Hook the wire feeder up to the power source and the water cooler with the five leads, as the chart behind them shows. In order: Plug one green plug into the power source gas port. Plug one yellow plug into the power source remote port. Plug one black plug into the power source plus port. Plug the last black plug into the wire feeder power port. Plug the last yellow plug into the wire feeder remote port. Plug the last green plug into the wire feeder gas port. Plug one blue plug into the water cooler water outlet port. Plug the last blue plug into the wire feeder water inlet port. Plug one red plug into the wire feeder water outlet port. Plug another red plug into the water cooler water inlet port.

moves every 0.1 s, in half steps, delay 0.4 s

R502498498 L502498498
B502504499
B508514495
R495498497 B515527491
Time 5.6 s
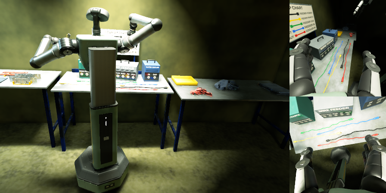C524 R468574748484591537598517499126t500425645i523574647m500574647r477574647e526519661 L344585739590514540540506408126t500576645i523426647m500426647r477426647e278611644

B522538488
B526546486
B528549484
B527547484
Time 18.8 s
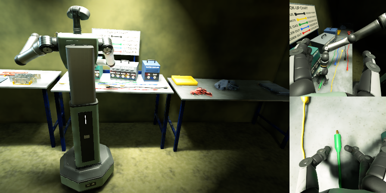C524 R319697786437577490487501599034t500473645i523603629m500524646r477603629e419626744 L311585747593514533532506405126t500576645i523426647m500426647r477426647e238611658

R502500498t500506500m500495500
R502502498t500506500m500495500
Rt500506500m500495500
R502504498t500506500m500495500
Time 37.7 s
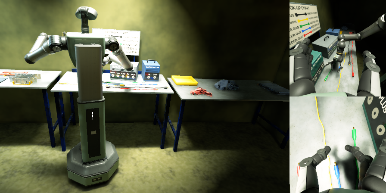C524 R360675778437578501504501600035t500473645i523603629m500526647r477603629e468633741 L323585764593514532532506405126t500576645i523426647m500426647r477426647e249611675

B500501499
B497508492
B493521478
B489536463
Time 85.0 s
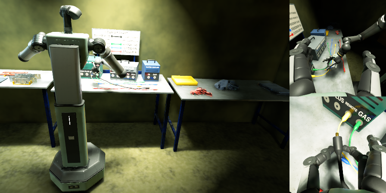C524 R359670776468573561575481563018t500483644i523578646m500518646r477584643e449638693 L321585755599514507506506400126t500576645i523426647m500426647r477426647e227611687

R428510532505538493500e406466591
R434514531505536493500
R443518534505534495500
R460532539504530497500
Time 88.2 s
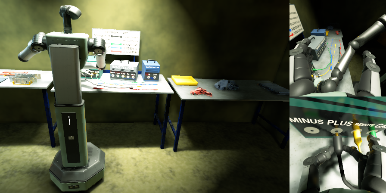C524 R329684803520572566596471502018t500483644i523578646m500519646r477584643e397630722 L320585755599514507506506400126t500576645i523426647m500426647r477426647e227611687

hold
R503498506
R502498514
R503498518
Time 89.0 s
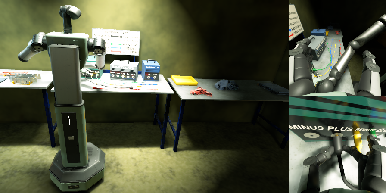C524 R329684806520572566596471502018t500483644i523578646m500519646r477584643e395629722 L321585754599514507506506400126t500576645i523426647m500426647r477426647e227611687

R503498518502500502500
hold
hold
R504498501
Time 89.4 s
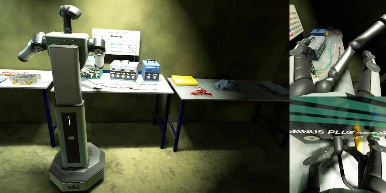C524 R328684808521572566596471502018t500483644i523578646m500519646r477585643e393628723 L321584754599514507506506400126t500576645i523426647m500426647r477426647e227611687

R506498489
R504500487
R504498489
hold
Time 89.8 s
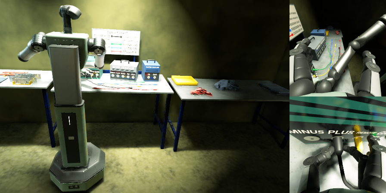C524 R329684808520572566596471502018t500483644i523578646m500519646r477585643e394628723 L321585754599514507506506400126t500576645i523426647m500426647r477426647e227611688

R503498491
Rt500521490m500467483
R501498496t500508497m500486495r500501499
R502498498t500499500m500500501r500501500
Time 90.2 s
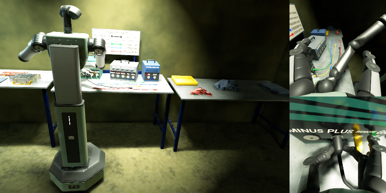C524 R329684807520572567596471502018t500483644i523578646m500518646r477585643e396629723 L320585755599514507506506400126t500576645i523426647m500426647r477426647e227611687

R502498500m500501500
R502498500r500502499
Rt500499500m500500499
Rt500497500i500505498m500502499r500503498
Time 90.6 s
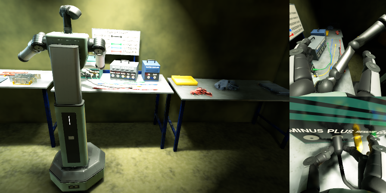C524 R329684807520572567596471502020t500482644i523578646m500519647r477583644e395629723 L321585755599514507506506400126t500576645i523426647m500426647r477426647e227611687

Rt500492500i500510495m500506499r500507495
R501494496t500488500i500514492m500510500r500510493
R494472487t500491500i500512492m500507500r500508494
R489450473i500512492r500513490
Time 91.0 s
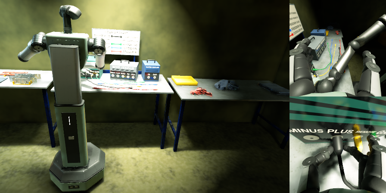C524 R329684807520572567596471502024t500480644i523579645m500521646r477585642e395629723 L321585755599514507506506400126t500576645i523426647m500426647r477426647e227611687

R524456460501494504500i500511491r500510492
R568474446499486506500i500509493r500508494
R595484439499482508500
R597484439499480508500r500504497
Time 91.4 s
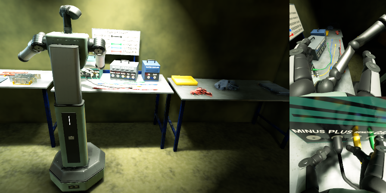C524 R327679805520572567596471502042t500470645i523593637m500529646r477592638e396628723 L321585755599514507506506400126t500576645i523426647m500426647r477426647e227611687

R595488437499480508500r500504496
R591488438501482508500i500501499
R589488438501482508500r500504496e607516411
R591488438499480506500r500502498e590522386
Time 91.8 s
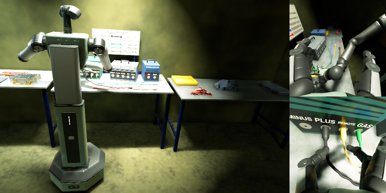C524 R344674793507573568596477514043t500469644i523602630m500530646r477599632e423635716 L321585755599514507506506400126t500576645i523426647m500426647r477426647e227611687

R591488438499480508500e567528365
R587488441499482508500i500502498e543528359
R586488443499484508500e524522366
R588488445499484508500r500505496e525502384
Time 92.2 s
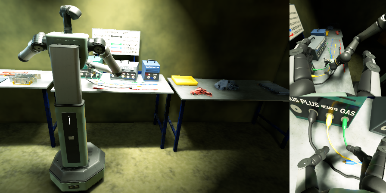C524 R363672779493573568594483529043t500469644i523601630m500530646r477599633e446639695 L321585755599514507506506400126t500576645i523426647m500426647r477426647e227611687

R590490444499482506500e554474410
R594488442499482506500r500504496
R593488440499482508500r500503497
R589486440499482508500r500503497
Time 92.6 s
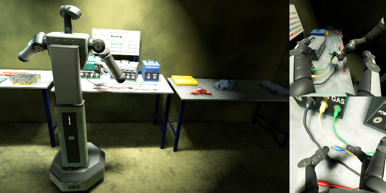C524 R382669767479572566591489541043t500469644i523601631m500530646r477598633e455642666 L321584755599514507506506400126t500576645i523426647m500426647r477426647e227611687

R587484441499480508500
R587484441499480508500
R589486440499480508500
R588486443501482508500r500504496e499454423
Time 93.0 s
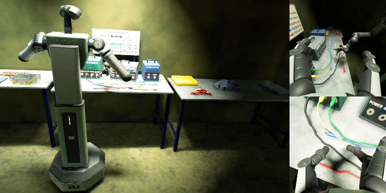C524 R402667754466571562585494553043t500469644i523601631m500530646r477599632e473626648 L321585755599514507506506400126t500576645i523426647m500426647r477426647e227611688

R562490461501488506500e489484449
R526496484e493500483
Re498504502
hold
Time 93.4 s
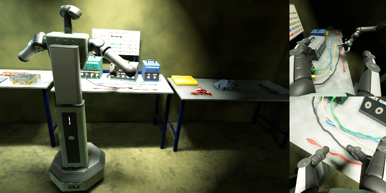C524 R421664741453569556576499565043t500469644i523601631m500530646r477600631e478611629 L321585755599514507506506400126t500576645i523426647m500426647r477426647e227611687

hold
hold
hold
R497498496
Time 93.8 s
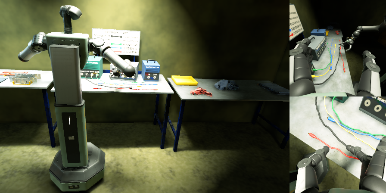C524 R424664739451568555574500567043t500469644i523601631m500530646r477600631e477611627 L321585755599514507506506400126t500576645i523426647m500426647r477426647e227611688

hold
hold
hold
hold
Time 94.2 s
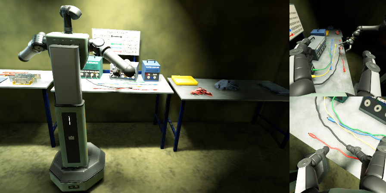C524 R424664739451568555575500567043t500469644i523601631m500530646r477600631e477611627 L321585755599514507506506400126t500576645i523426647m500426647r477426647e227611688

B500499499
B500492491
B499481478
B497468464
B496457452
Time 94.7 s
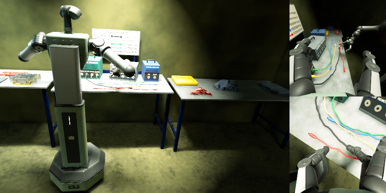C524 R424664739451568555575500567043t500469644i523601631m500530646r477600631e477611627 L321585755599514507506506400126t500576645i523426647m500426647r477426647e227611688

B495448443
B494442435
B493440431
B492438428
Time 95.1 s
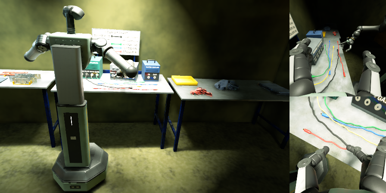C524 R446664731457568559581499559043t500469644i523601631m500530646r477600631e488611615 L344585758599514497497506400126t500576645i523426647m500426647r477426647e245611700

B493440431
B494443435
B494449441
B495458452
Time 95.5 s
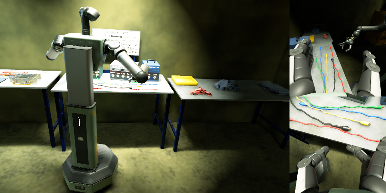C524 R491664709470568567591500541043t500469644i523601631m500530646r477600631e507611586 L398585755596514477476506403126t500576645i523426647m500426647r477426647e287611720

B497468463
B499478475
B500491489
hold
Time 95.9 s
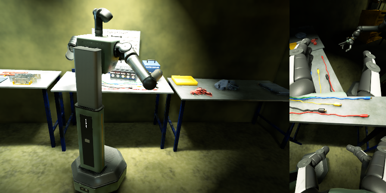C524 R525664682482568571597500524043t500469644i523601631m500530646r477600631e518611559 L442585744591515460459506409126t500576645i523426647m500426647r477426647e325611729

hold
hold
hold
hold
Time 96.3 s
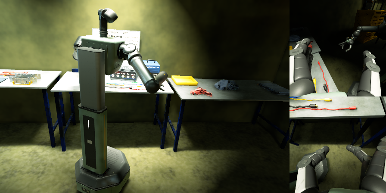C524 R532664675486568572598500520043t500469644i523601631m500530646r477600631e520611552 L452585740589515456455506411126t500576645i523426647m500426647r477426647e335611731

hold
hold
hold
hold
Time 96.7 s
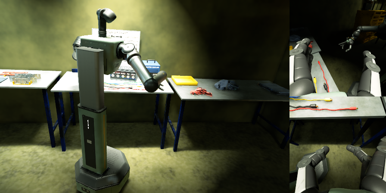C524 R531664675486568572598500520043t500469644i523601631m500530646r477600631e520611552 L451585741589514456455506411126t500576645i523426647m500426647r477426647e335611731

Li500496498r500496498
Li500487494r500487494
Li500481490r500481490
Li500477486r500477486
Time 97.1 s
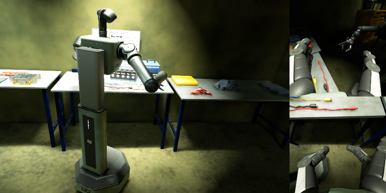C524 R531664675486568572598500520043t500469644i523601631m500530646r477600631e520611552 L451585741589514456455506411126t500576645i523426647m500426647r477426647e335611731

Li500483487r500483487
hold
hold
Li500498498r500498498
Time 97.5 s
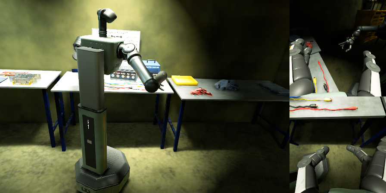C524 R531664675486568572598500520043t500469644i523601631m500530646r477600631e520611552 L451585741589514456455506411126t500576645i523411640m500426647r477411640e335611731

Lt500498500i500496496m500502500r500496496
L498500498t500495500m500505500
L498502498t500492500m500508500
Lt500490500m500509500
Lt500490500m500510500
Lt500491500m500511500
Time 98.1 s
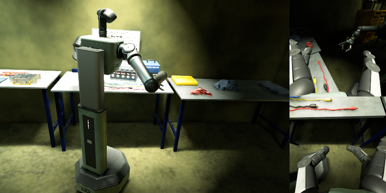C524 R531664675486568572598500520043t500469644i523601631m500530646r477600631e520611552 L451585741589514456455506411126t500574645i523402633m500427647r477402633e335611731

Lt500493500m500511500
Lt500494500m500511500
Lt500494499m500511500
L497498496t500493499m500511500
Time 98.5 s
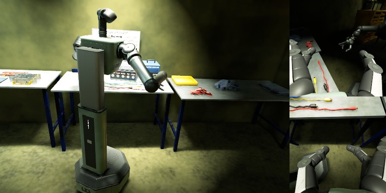C524 R531664675486568572598500520043t500469644i523601631m500530646r477600631e520611552 L451585741589514456455506411107t500563646i523402633m500439647r477402633e335611731

L497498494t500493499m500511500
Lt500492500m500512500
Lt500491500m500512500
L498498498t500491500m500506500
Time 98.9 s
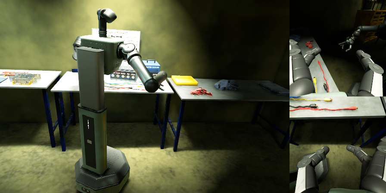C524 R531664675486568572598500520043t500469644i523601631m500530646r477600631e520611552 L451585741589514456455506411086t500556645i523402633m500452647r477402633e335611731

Lt500491500m500505500
Lt500491500m500504500
L503506504500498500500t500491500
L512522512500492502500t500489500
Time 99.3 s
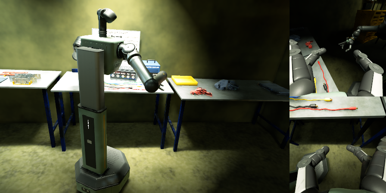C524 R531664675486568572598500520043t500469644i523601631m500530646r477600631e520611552 L451585741589514456455506411064t500548645i523402633m500466647r477402633e335612730

L526546522501486506500t500496499i500496497m500509498r500496497
L536570533502480510500t500499500i500495496m500501500r500495496e521530490
L543592541502474512500t500498500m500499500e528540485
L546614545503470518500t500497500i500498498r500498498e527544479
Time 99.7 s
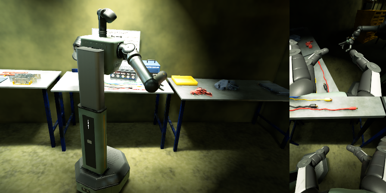C524 R531664675486568572598500520043t500469644i523601631m500530646r477600631e520611552 L451586742589515458456506410051t500538645i523402633m500470647r477402633e335612730

L543634541502468524500e528548475
L538650534503468528500e530550471
L531660525505470532500i500498498r500498498e529552465
L520662513506472536500i500497497r500497497e530550463
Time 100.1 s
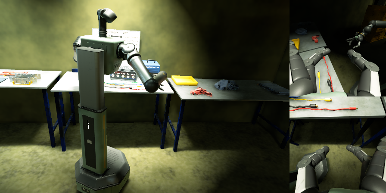C524 R531664675486568572598500520043t500469644i523601631m500530646r477600631e520611552 L460603750594522473471504404044t500534645i523398630m500472647r477398630e341620727

L509656503504474536500e528546461
L499648492504478536500e526542461
L493630483506484534500e522536464
L488606480505488532500e521528470
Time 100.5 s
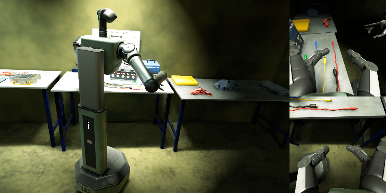C524 R531664675486568572598500520043t500469644i523601631m500530646r477600631e520611552 L468633757591539491490502401043t500532645i523400631m500471647r477400631e345628722

L488582480502492526500e518522477
L489552486501494516500e512514484
L492528491502496510500e507508491
hold
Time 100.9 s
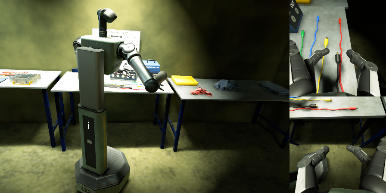C524 R531664675486568572598500520043t500469644i523601631m500530646r477600631e520611552 L469665757579562506505504400043t500532645i523399631m500471647r477399631e351637714

L498498498500500500500
hold
hold
hold
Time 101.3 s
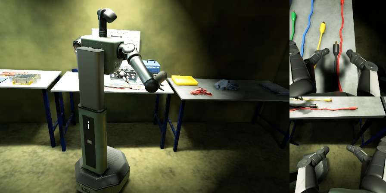C524 R531664675486568572598500520043t500469644i523601631m500530646r477600631e520611552 L467679754569572511509506401043t500532645i523399631m500471647r477399631e353641710

L524518512500498498500
L551538528501496496500
L562544532501496496500
L558544531501496496500
L540546524502496498500
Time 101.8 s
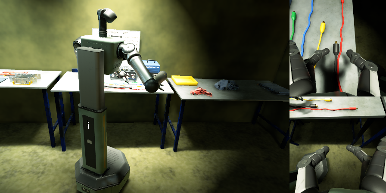C524 R531664675486568572598500520043t500469644i523601631m500530646r477600631e520611552 L467679755569572511509506401043t500532645i523399631m500471647r477399631e355641710

L522548512502496498500
L507536505
L500526498
L495510485
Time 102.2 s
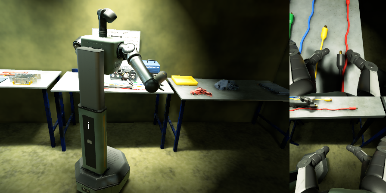C524 R532664675486568572598500520043t500469644i523601631m500530646r477600631e520611552 L480689762570570513512506401043t500532645i523399631m500471647r477399631e367642711

L489502473
L480500475
L473500482
L465500488
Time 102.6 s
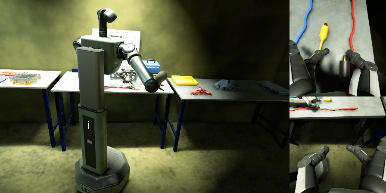C524 R531664675486568572598500520043t500469644i523601631m500530646r477600631e520611552 L482696762571569514513506401043t500532645i523399631m500471647r477399631e368643709

L462500492
L463500494
L467500495
L477504496t500499500
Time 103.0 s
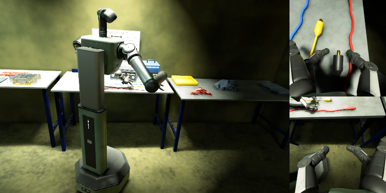C524 R531664675486568572598500520043t500469644i523601631m500530646r477600631e520611552 L478696758571569514513507401043t500531645i523399631m500471647r477399631e362645705

L488508498
L494510499
hold
Lt500500501
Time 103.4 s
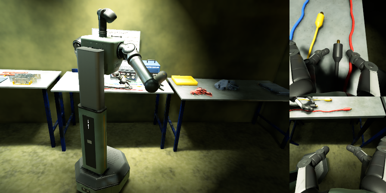C524 R531664675486568572598500520043t500469644i523601631m500530646r477600631e520611552 L472696757571569514513506401043t500531645i523399631m500471647r477399631e357645704

hold
L494508499t500499500i500498498m500502500r500498498
L494502499t500495500m500505500e495496507
L494496499
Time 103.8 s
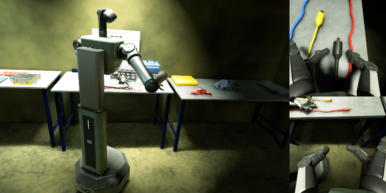C524 R531664675486568572598500520043t500469644i523601631m500530646r477600631e520611552 L471697756571569514514506401042t500531645i523399631m500471647r477399631e357645704

L496496501t500495500m500505500
L498496500t500495500m500505500
Lt500495500m500505500
Lt500495500m500505500
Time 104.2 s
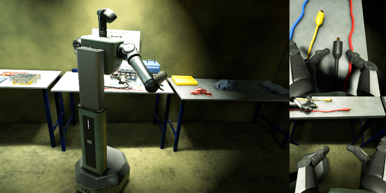C524 R532664675486568572598500520043t500469644i523601631m500530646r477600631e520611552 L471697756571569514514505401040t500530645i523400632m500473647r477400632e356645704

L498500498t500495500m500505500
L498502500t500495500m500505500
Lt500499500m500501500
Lt500490497i500499499m500516494r500499499
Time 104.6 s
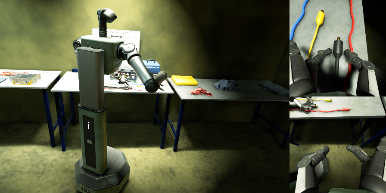C524 R531664675486568572598500520043t500469644i523601631m500530646r477600631e520611552 L470696757571569514513506401027t500524645i523400632m500479647r477400632e356645705

Lt500480491i500502501m500530484r500502501
Lt500472486i500505504m500539476r500505504
Li500506504m500538477r500506504
L498498498i500504503r500504503
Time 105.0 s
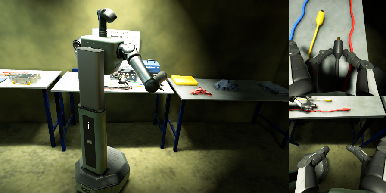C524 R531664675486568572598500520043t500469644i523601631m500530646r477600631e520611552 L470696757571569514513507401022t500521645i523400632m500481647r477400632e356645705

L498492498i500502502m500538477r500502502
L498482498
L498470500
L498460500i500501500r500501500
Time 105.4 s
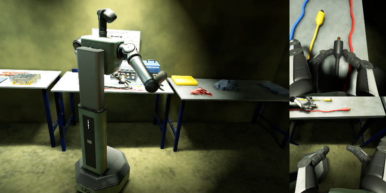C524 R531664675486568572598500520043t500469644i523601631m500530646r477600631e520611552 L470697757571569514513506401018t500519644i523407638m500484646r477407638e356645705

L498452498i500502501r500502501
L498452498i500504502r500504502
L498468500i500505503r500505503
hold
